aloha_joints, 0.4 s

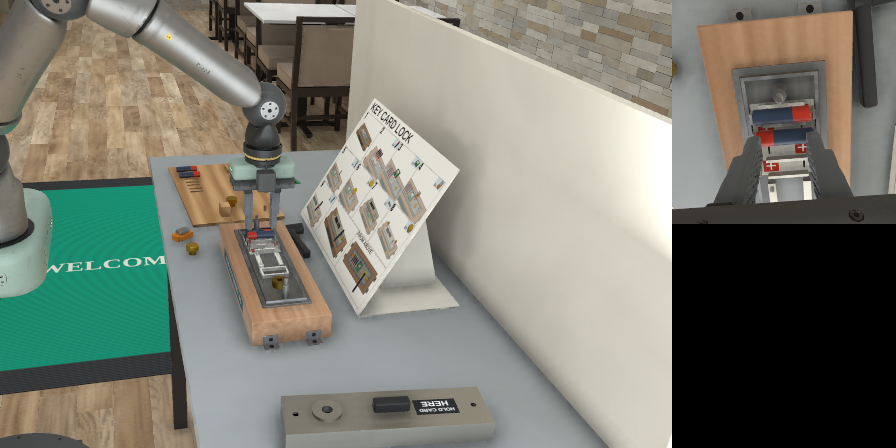R joints 44 33 38 102 -25 53 -86, 530 -138 91, 0 0 -100, 100 0 0, 35. Torso joints 511. Base. Camera 286 -1308 656, 29 86 -43, 96 -29 6
[0.772, 0.577, 0.659, 1.788, -0.428, 0.929, -1.495, 0.32, 0.511, 0.000, 0.000, 0.000]

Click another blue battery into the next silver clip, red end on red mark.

[0.767, 0.586, 0.652, 1.793, -0.435, 0.917, -1.490, 0.23, 0.511, 0.000, 0.000, 0.000]
